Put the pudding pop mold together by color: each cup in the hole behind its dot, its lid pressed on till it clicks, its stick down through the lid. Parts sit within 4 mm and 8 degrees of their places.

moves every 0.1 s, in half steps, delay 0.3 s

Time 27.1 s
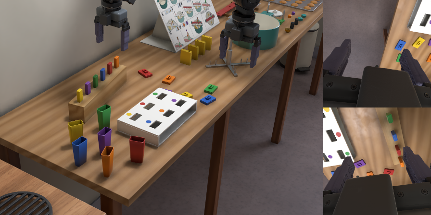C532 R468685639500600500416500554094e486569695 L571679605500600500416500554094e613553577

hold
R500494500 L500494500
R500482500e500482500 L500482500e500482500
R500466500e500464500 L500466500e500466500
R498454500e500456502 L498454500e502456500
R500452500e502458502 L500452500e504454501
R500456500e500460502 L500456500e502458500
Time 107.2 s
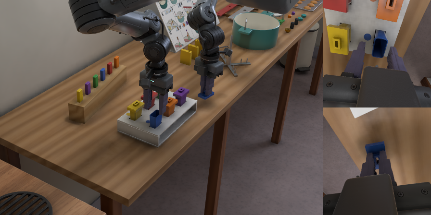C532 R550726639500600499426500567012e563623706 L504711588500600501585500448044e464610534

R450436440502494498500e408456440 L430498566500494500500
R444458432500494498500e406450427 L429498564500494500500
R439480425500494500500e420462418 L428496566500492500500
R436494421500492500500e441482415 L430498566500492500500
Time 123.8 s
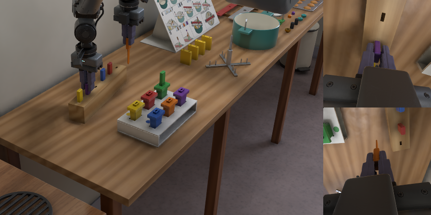C532 R485690651500600500410499544011e535591695 L448719623500600500593500463011e468604568

R557502415500506498500e480504468
R557502415498506498500e473488460
R555502415498506500500e474500454
R557502415500506500500e473502448
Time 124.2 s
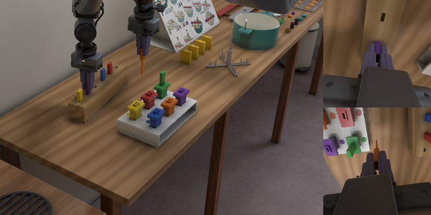C532 R498691632500600501412499548011e533593690 L448719623500600500593500463011e468604568

R559502416500504500500e471494439
R554504421500504500500e475502440
R543506437500504498500
R531506457
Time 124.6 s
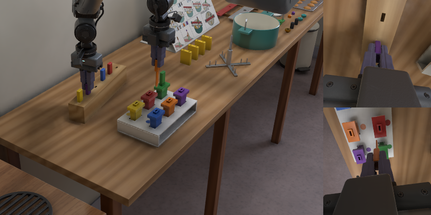C532 R511691613499600500414499551011e526592678 L448719623500600500593500463011e468604568

R514502478498502500500
hold
R500500500500500500500
hold
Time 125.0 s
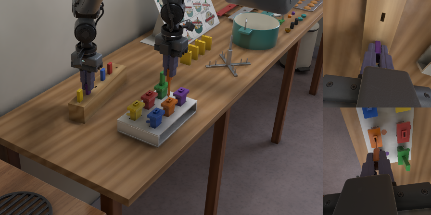C532 R518692603500600500415500553011e524595670 L448719623500600500593500463011e468604568

hold
R501502504
R503504505500502500500
hold
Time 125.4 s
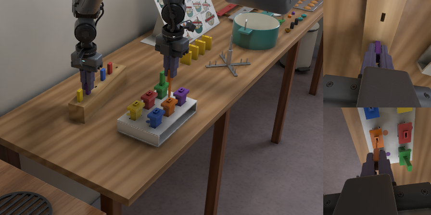C532 R518692603500600500415500553011e524595670 L448719623500600500593500463011e468604568

R500502502
R500504502
R500508500
R500512500
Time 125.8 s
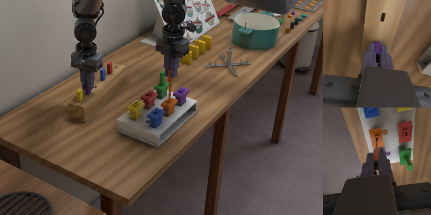C532 R518693603500600500416500554011e524596670 L448719623500600500593500463011e468604568

R500514500
R500514500
R500512500
hold
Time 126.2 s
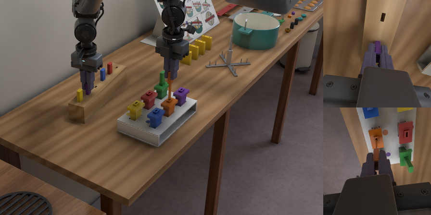C532 R518696604500600500416500554011e524597670 L448719623500600500593500463011e468604568

hold
hold
R500518500
R500536500
R502544498
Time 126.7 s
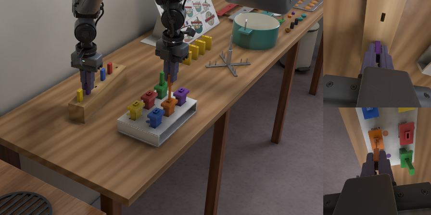C532 R518697604500600500416500554011e525598670 L448719623500600500593500463011e468604568

R500544500
R500536500
R500526500
R500516500
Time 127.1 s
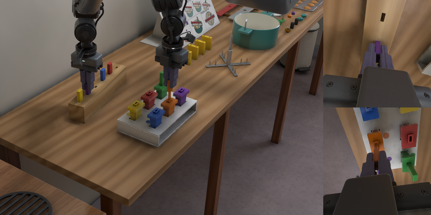C532 R518705603500600500416500554011e526604669 L448719623500600500593500463011e468604568

R500508500500500500519
hold
hold
hold
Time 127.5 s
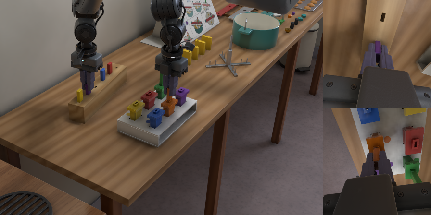C532 R518710604500600500416500554011e526606668 L448719623500600500593500463011e468604568

hold
hold
R500496500
R500478500e495480503
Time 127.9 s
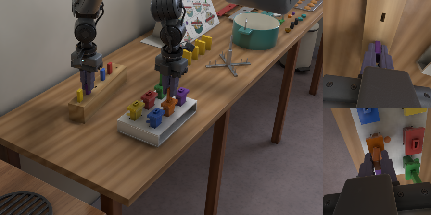C532 R518710604500600500416500554030e526606668 L448719623500600500593500463011e468604568

R497458504e493468507
R488438512500498500500e493456517
R475430526
R454460548500496500500
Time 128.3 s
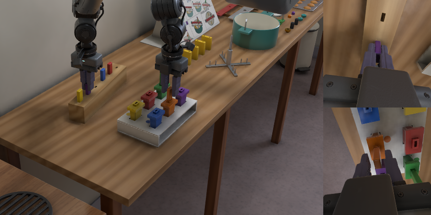C532 R518707604500600500416500554030e525603669 L448719623500600500593500463011e468604568

R438498568500494500500 L500496500
R431516574500494500500 L500478500
R429516576500492500500 L498452500
R429516576500492500500e508488522 L498424500
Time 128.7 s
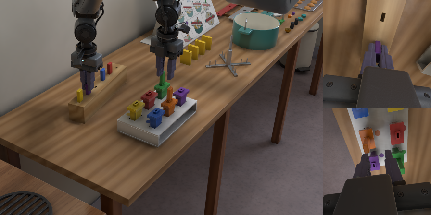C532 R510696612500600500414500552030e526595677 L448719623500600500593500463011e468604568

R429518576500494500500e504488513 L502404500
R429518574500494500500 L506396499
R429516574500494500500 L521404498e484438477
R429516574500494502500 L555440498498504500500e493456484
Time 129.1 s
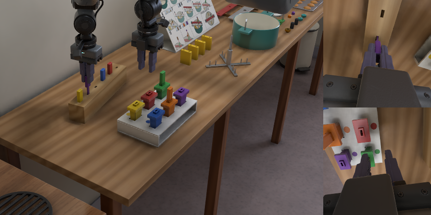C532 R494700629500600500412500547030e528593682 L448706624500600500593500463011e464593563

R431516574502492502500 L592478497498508500500e497484493
R433518573502492500500 L609500496500508498500
R434518571500494500500 L609506496500506498500
R446512557500496502500 L606504498500506500500
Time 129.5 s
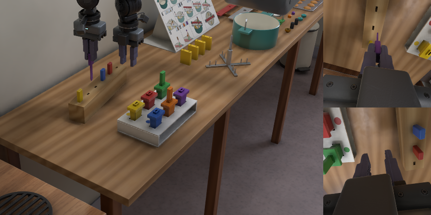C532 R478704646500600500409500542030e528593681 L457689623499600500592500461011e462584559

R464508542502496502500 L608504498500508500500
R480506521 L609504494500508500500e510512530
R493502505 L609504494500508498500e513510537
L607504496498506498500e518512546
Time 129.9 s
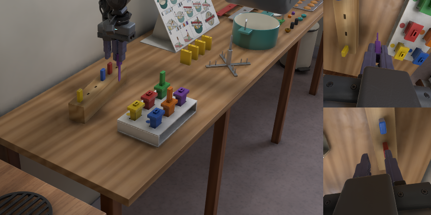C532 R465707660500600500408500538030e526597675 L482690623500600500590500456011e462587561

L607504496498506500500
L606504498500508500500
L602504497500508500500
L582506497500506500500
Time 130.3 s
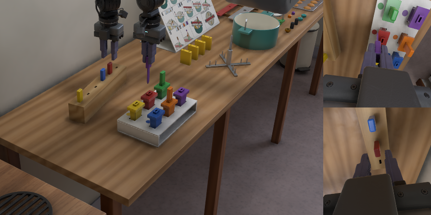C532 R464708661500600500407500537030e526598674 L506691621500600500587500451011e466590571

L557508499e525502541
L529504497500502498500e512490523
L506500499
L500500500
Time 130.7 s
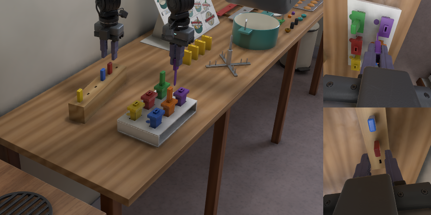C532 R464708661500600500407500537030e526598674 L526692621500600500585500447011e473594582

hold
hold
hold
R500522502500498500500 L500504498
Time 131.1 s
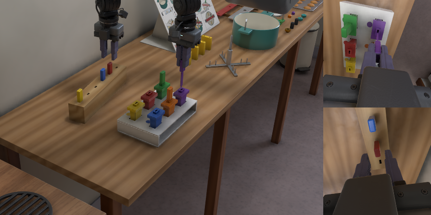C532 R464708661500600500407500537030e526598674 L528692621500600500584500447011e473593583

R501542504500496500500 L500506498498500502500
R502546500 L501506496
R500538500500498500500e505542472 L500508500
R500528498e506536479 L498512500
R502518500e503522484 L500514500
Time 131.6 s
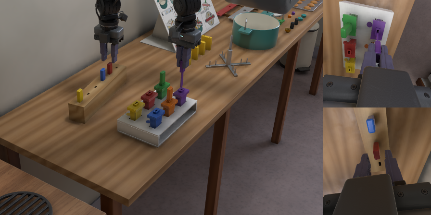C532 R464714662500600500407500536030e526603670 L529693620500600499584500446011e474594584

R500508502e501510492 L500514500
Re500506498 L500512500
hold
L500502500
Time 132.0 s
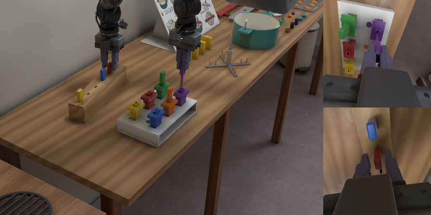C532 R464719662500600500406500535030e527609666 L528696620500600499584500446011e474596584

hold
R500500500500500500470
hold
hold
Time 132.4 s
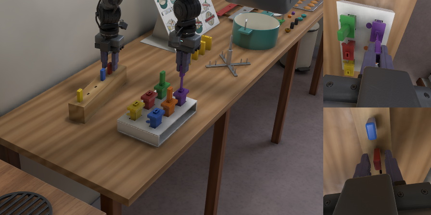C532 R464719662500600500406500535030e527609666 L528697620500600499584500446011e474596584

hold
hold
hold
hold
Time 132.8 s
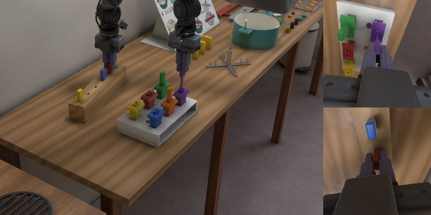C532 R464719662500600500406500535011e527609666 L528697620500600499584500446011e474596584

hold
L500518500
L500536500
L502544500
L500544500
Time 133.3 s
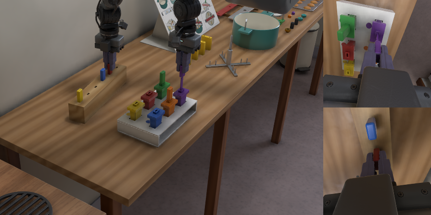C532 R464719662500600500406500535011e527609666 L528699620500600499585500447011e474597584

L500536500
L500524500
L500514500
L500510500500500500519
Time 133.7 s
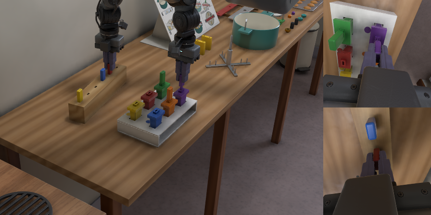C532 R464719662500600500406500535011e527609666 L529708620500600499584500446011e476603583

hold
hold
hold
hold
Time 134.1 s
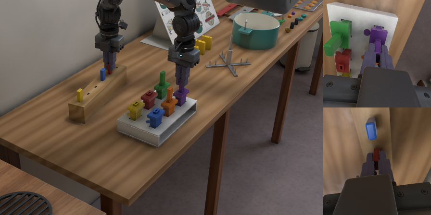C532 R464719662500600500406500535011e527609666 L529710621500600499584500446011e477605583

hold
L500496500
L500480500
L496460499
L482442499e478454490
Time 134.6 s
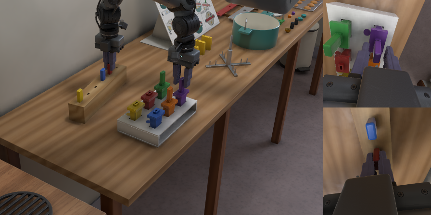C532 R464719662500600500406500535011e527609666 L529710620500600499584500446030e477605583

R500498500 L464434497500498500500e470444478
R498480500 L436462492500496500500e465462457
R498458500 L414496490500494500500e464478442
R500432502 L402512490500494500500e467484439
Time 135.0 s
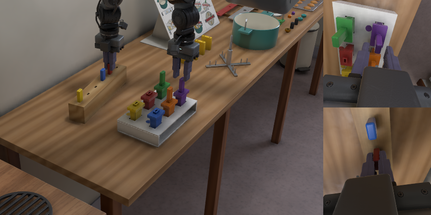C532 R464719662500600500406500535011e527609666 L526700620500600499585500447030e472596581

R502412500 L400514489500494500500e472488442
R502404498 L402514490500494500500e478490447
R508408489498502498500 L403514488500494500500e481490450
R528438462498506498500 L402514490500494500500e486492457
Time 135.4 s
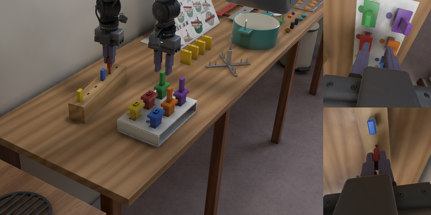C532 R464708662499600500406499535011e527599677 L507699618500600499587500450030e465592568

R549474436500508500500 L404514490500494500500e490492468
R560496422500508500500e507496516 L405514486500494500500
R560500422500508498500e502502502 L403514488500494502500
R560500422500510498500e499508496 L402512490500494502500
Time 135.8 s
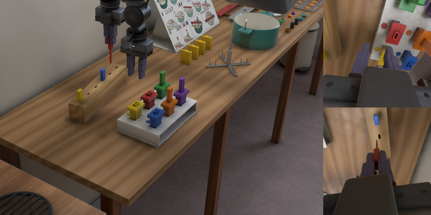C532 R468691656500600500407500538011e529590684 L485702616500600499589500454030e462590559

R562502422498510500500e497516493 L404512490502494500500
R562504420498508500500e496514489 L405514488502494500500
R560502420500508500500 L408514491500494500500
R557502423500510500500 L428510492
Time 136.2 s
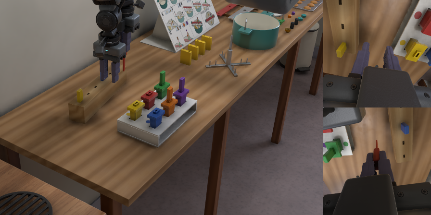C532 R482691638500600500410500545011e529591684 L463705613500600499591500459030e461590554

R555502427500510498500e488508469 L452506495500498502500
R546504442500506498500e484492466 L476504497
R532506461500504500500e488492475
R516504481
